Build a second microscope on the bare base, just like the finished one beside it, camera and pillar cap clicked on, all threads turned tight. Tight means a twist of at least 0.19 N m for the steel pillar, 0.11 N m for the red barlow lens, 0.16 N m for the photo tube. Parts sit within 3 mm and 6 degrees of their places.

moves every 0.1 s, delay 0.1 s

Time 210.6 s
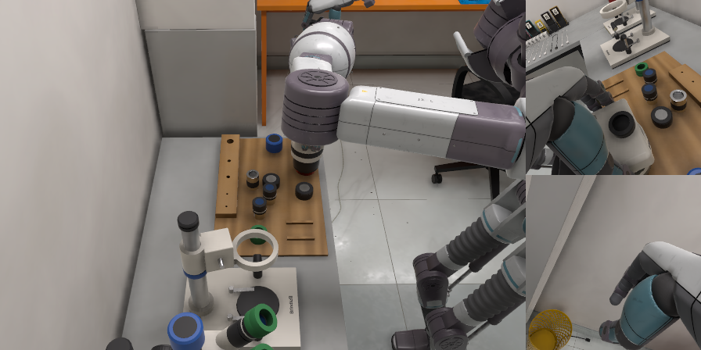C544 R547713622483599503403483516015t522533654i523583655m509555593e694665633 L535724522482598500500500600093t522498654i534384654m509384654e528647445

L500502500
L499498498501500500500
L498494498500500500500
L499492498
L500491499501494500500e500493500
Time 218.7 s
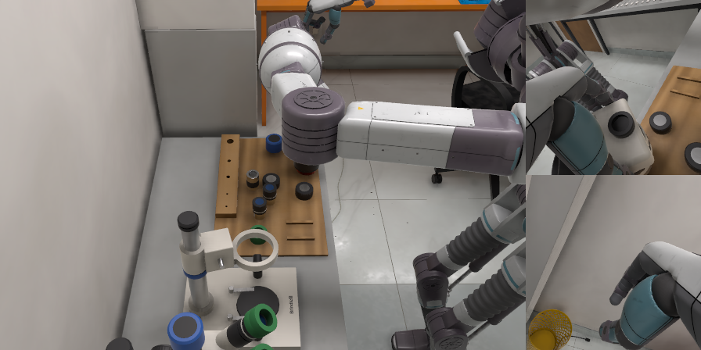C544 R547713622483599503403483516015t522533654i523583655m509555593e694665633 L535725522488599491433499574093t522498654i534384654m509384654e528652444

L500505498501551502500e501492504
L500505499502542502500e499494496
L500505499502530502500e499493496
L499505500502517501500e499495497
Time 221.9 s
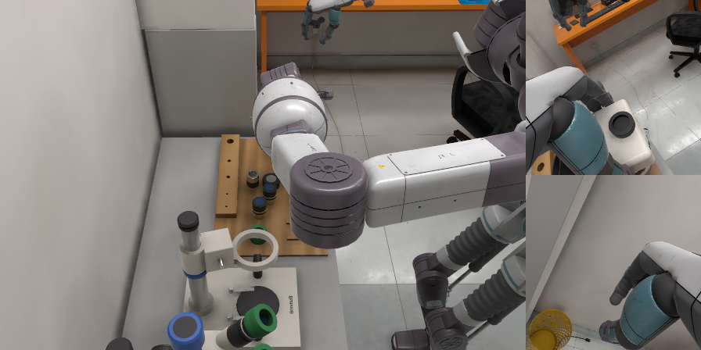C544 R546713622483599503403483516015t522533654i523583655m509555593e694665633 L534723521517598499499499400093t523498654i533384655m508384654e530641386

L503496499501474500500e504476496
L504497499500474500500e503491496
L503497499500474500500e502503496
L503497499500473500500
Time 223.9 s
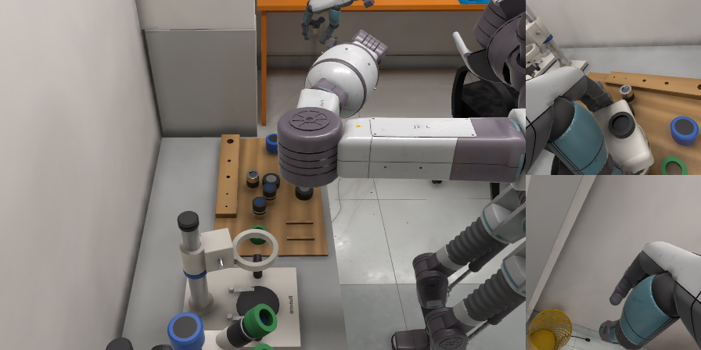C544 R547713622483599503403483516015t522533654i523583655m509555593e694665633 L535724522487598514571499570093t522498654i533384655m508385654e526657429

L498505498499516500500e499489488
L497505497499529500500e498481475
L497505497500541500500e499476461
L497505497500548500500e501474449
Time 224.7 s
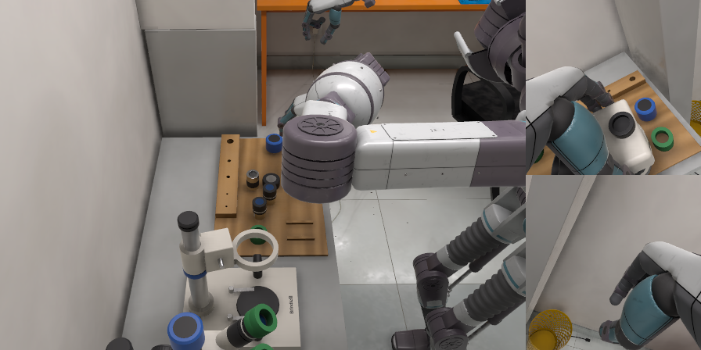C544 R547713621483599503403483516015t522533654i523583655m509555593e694665633 L535724522503598517598501478093t523499654i533385655m508385654e528639398

L497505499501549500500e511480464
L497505499501545499500e509474479
L497505499501536499500e506473494
L497505499501528500500e505470506
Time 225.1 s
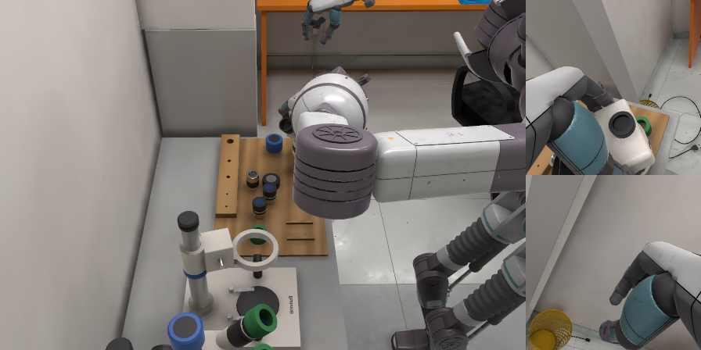C544 R547713621483599503403483516015t522533654i523583655m509555593e694665633 L535725522512599511563501422093t523498654i534385655m509385654e531628389

L497505499500524500500
L497505499500523500500
L497505500500521500500
L496505500500518501500e499497508
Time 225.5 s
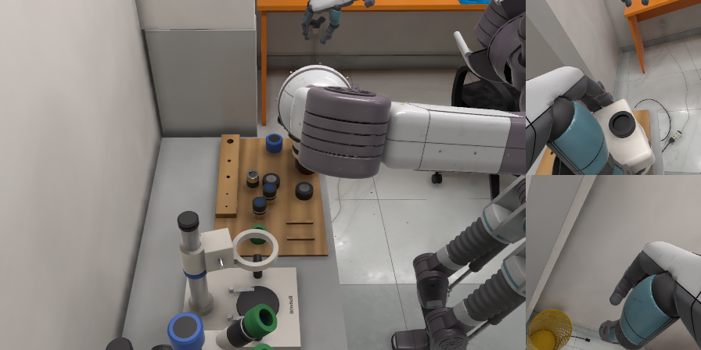C544 R547713622483599503403483516015t522533654i523583655m509555593e694665633 L535725522515599507533501405093t524498654i533385655m509385654e533612397

L496505500500517501500e493533489
L497505499500517500500e490553482
L497505499500517500500e492549487
L498506500500517500500e494545491
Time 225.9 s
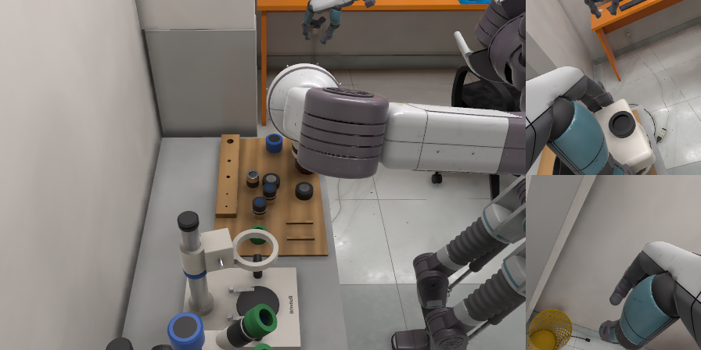C544 R547713621483599503403483516015t522533654i523583655m509555593e694665633 L534725522516599502509501400093t524498654i533385655m509385654e531627392

L499506501500523500500e494547498
L500506501500530500500e493550508
L499507501500535500500e493547518
L498507502500541501500e493541530
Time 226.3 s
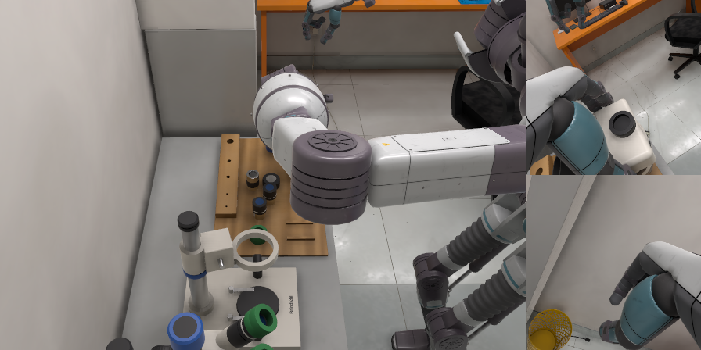C544 R547713622483599503403483516015t522533654i523583655m509555593e694665633 L535725522516599497473501404093t524498654i533385655m509385654e528645393

L500507502500546501500e493538542
L501508502499550501500e493529551
L500508502499551501500e495516558
L500508501499552502500e497507560
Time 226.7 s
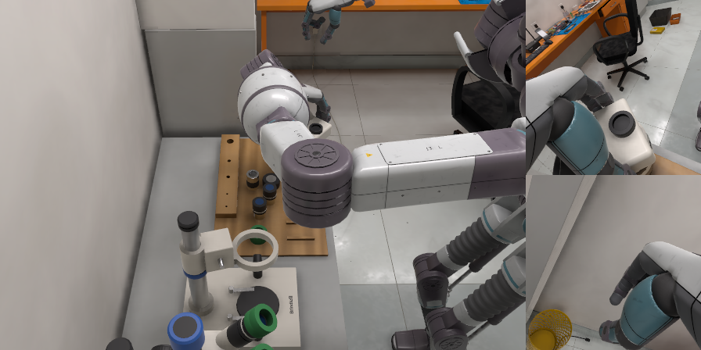C544 R547713621483599503403483516015t522533654i523583655m509555593e694665633 L535725522510599489420501440093t525498654i533384655m509385654e526656412

L500508501499552502500e500501558
L500508500499552502500e502510554
L500509500499552502500
L501509499499552503500
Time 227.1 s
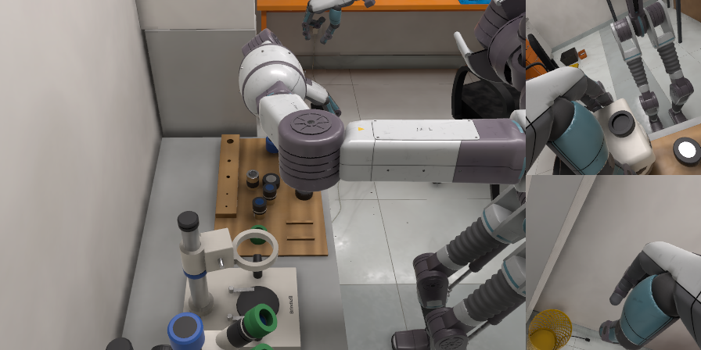C544 R547713622483599503403483516015t522533654i523583655m509555593e694665633 L535725523499599486400500508093t525498654i533384655m508385654e526658432

L500509499499553503500e505493537
L500509499499553503500e505488531
L500510498500553503500e504485523
L500510498501553503500e502490513
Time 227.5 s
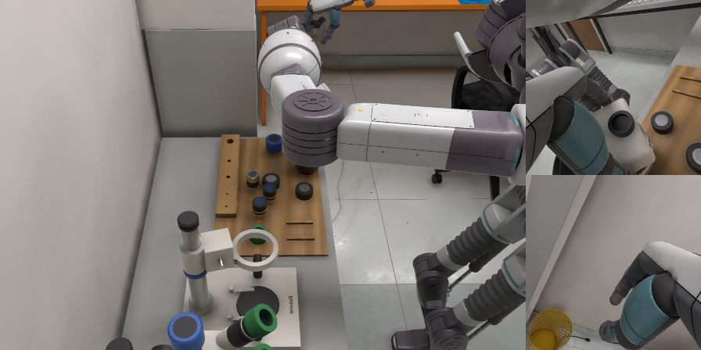C544 R547713622483599503403483516015t522533654i523583655m509555593e694665633 L535725523489599490431499573093t524498654i533384655m508385654e528653444

L499510498501552502500e500494504
L499510499501544502500e499494499
L498510499501533502500e499492497
L499510500502519501500e500495497
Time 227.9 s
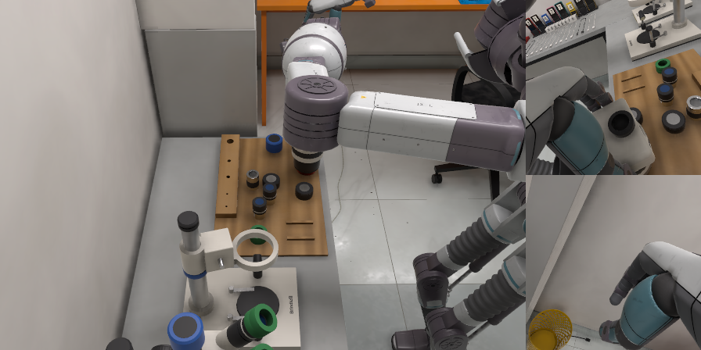C544 R547713621483599503403483516015t522533654i523583655m509555593e694665633 L535725522483599499489499599093t524498654i533384655m508385654e528649445

L499510501502509500500e500500498
Le500504499
hold
L499513501t500460497i500521501m500520499
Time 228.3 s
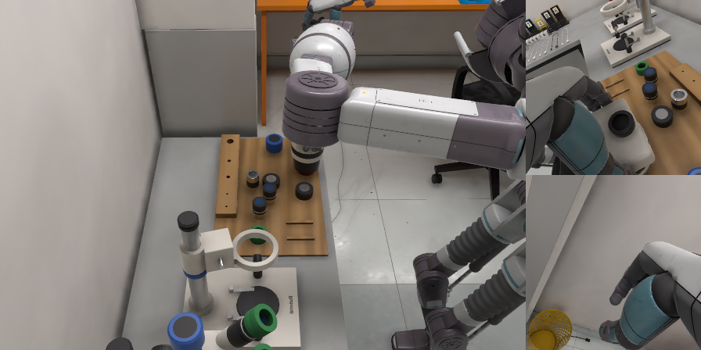C544 R547713621483599503403483516015t522533654i523583655m509555593e694665633 L535725522483598501500499600093t524498654i533384655m508385654e528648445

L499508501501501500500t500483501i500509501m500508500
L500502500t500501500i500499500m500500501
L500501500m500499500
Li500499500
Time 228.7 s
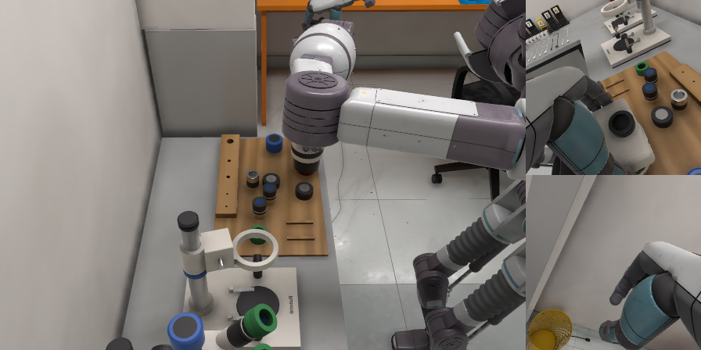C544 R547713622483599503403483516015t522533654i523583655m509555593e694665633 L535725522482598501500499600097t524500654i533383655m508383654e528648444

L501501500500500500500t500500501m500500499
Lt500501500i500498500m500499500
Lt500506500i500494500m500493500
Lt498509499i500495501m501490501
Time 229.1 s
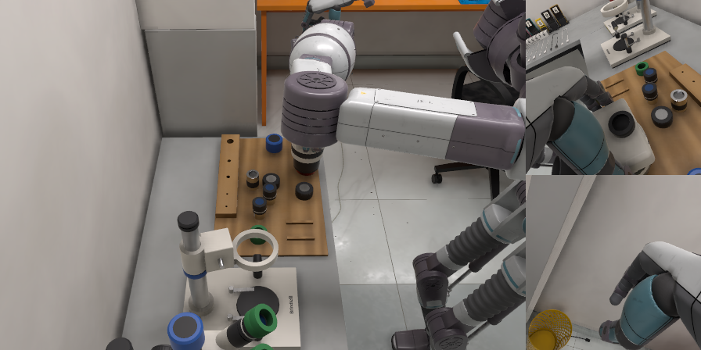C544 R547713622483599503403483516015t522533654i523583655m509555593e694665633 L535725522482598501500499600100t524501654i533380655m508382654e528648445

Li501495500m501493500
Lt498503499i501499500m501498500
L500501500t499500500
Li501497498
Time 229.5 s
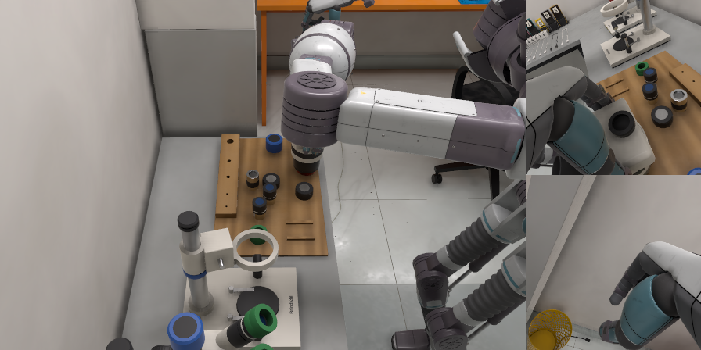C544 R547713622483599503403483516015t522533654i523583655m509555593e694665633 L535725522482598501500499600114t522510653i533376655m509374654e528648444

hold
Li501495497
Li500496498m500501500
L501498501t500496501i500499500m500503501
L503489501t500492502i500501501m500505501e500488500
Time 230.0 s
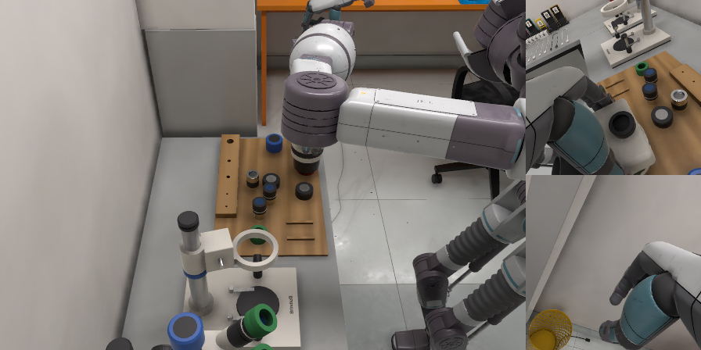C544 R547713622483599503403483516015t522533654i523583655m509555593e694665633 L535725522482598501500499600115t522510653i534374655m509375654e528648445

L504480501t500490503i500503501m500505501e501479501
L505473500t500502499i500500499m500498499e501475499
L506470499500497499500i500499499m500496499e502473499
L505466498501488499500e502473498
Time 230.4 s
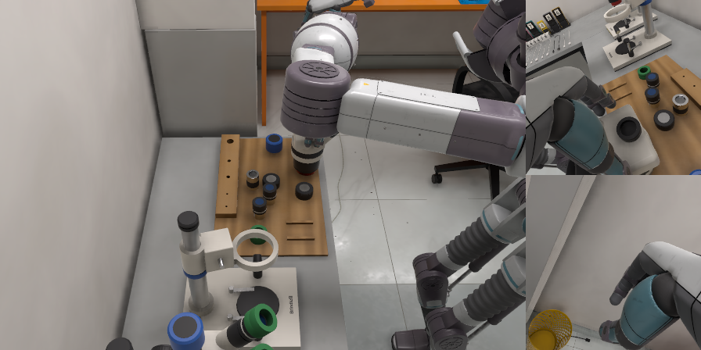C544 R547713622483599503403483516015t522533654i523583655m509555593e694665633 L537716522482598501500499600107t522505654i534378656m509378655e528638445

L504466497502478500500e502477496
L503473497502471500500e500489493
L501480497502467499500i500494498e499496491
L499487498503465499500e497503488
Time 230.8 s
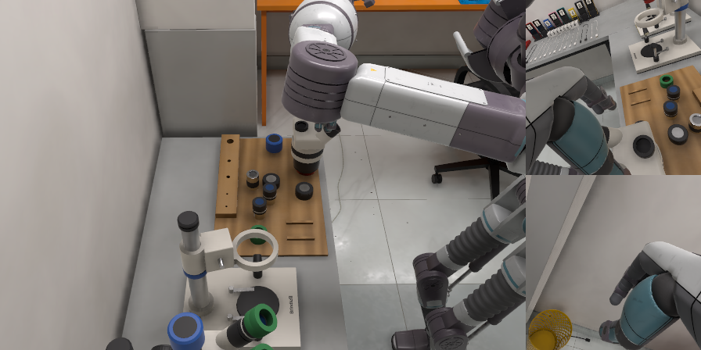C544 R547713622483599503403483516015t522533654i523583655m509555593e694665633 L539703521482598498468496595110t522508653i533380657m509375654e529632442

L498490499503465499500e497504486
L499494499503465499500e496506484
L498494500503465499500e497503482
L498497500503465499500e496506479
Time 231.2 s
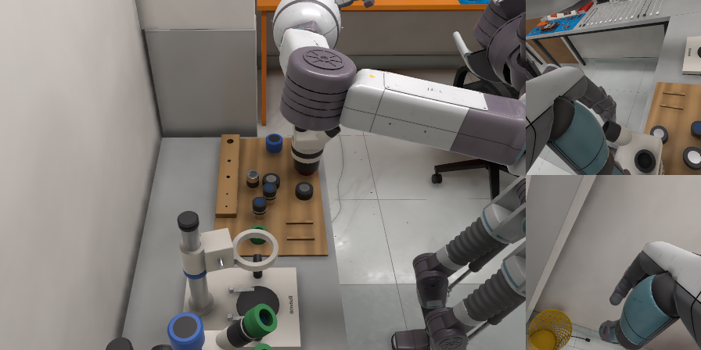C544 R547713622483599503403483516015t522533654i523583655m509555593e694665633 L539699520484599494427492568111t522509653i533380656m509375654e527633436

L497497501503465500500
L498500501503465500500e497505474
L497499501504465500500
L497499501504465499500e499500468
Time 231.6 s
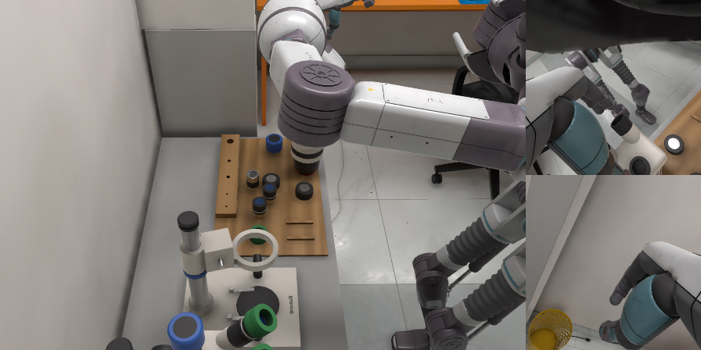C544 R546713622483598503403483516015t522533654i523583655m509555593e694665633 L538698520487599491404490524111t522509653i533380656m509375654e526634426

L497501501504465499500
L497500502504465500500
L497502502504465500500e501500464
L497502502504465500500
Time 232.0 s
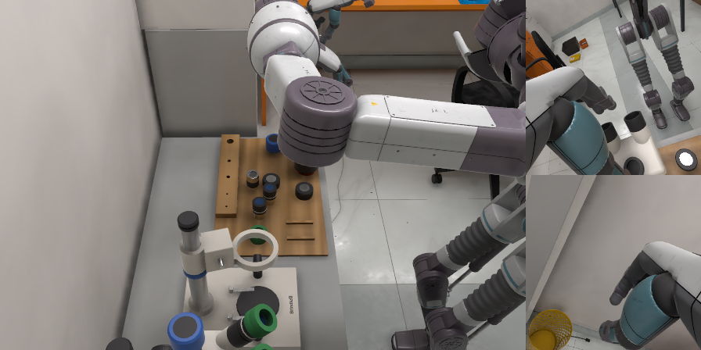C544 R547713622483599503403483516015t522533654i523583655m509555593e694665633 L537698521492599490404490475111t522509653i533380656m509375654e526634413

L497502501504465500500e504494463
L497503501504465500500
L497504500505465500500e507489465
L498506500505465500500e508486467
